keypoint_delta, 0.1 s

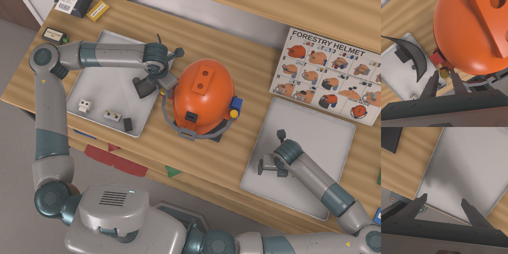R 225 1559 343, 0 100 0, 100 0 -7, 111. L -175 1438 621, -1 100 0, 68 0 -73, 36. Base. Camera 1657, -5 95 32, 100 6 0

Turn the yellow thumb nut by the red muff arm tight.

R500500500 L499500500512500513491500486 B500500500
